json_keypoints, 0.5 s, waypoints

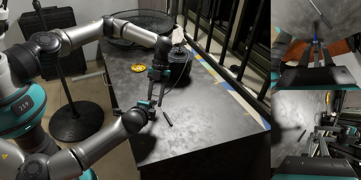R 367 312 119, -13 86 -49, -8 49 87, 16. L 364 339 108, 8 -50 -86, 99 16 -1, 33. Camera 635 -219 698, -41 65 -64, 87 50 -6
{"right": {"points": [382.9, 208.9, 177.8, 368.6, 303.3, 102.9, 365.7, 321.0, 134.7]}, "left": {"points": [355.4, 398.8, 211.3, 390.6, 343.0, 107.6, 338.1, 334.6, 107.9]}}

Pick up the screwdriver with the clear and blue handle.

{"right": {"points": [383.1, 208.7, 178.1, 368.1, 307.2, 110.4, 366.5, 316.9, 127.8]}, "left": {"points": [344.9, 417.9, 237.9, 406.6, 367.3, 135.4, 308.2, 353.4, 131.3]}}
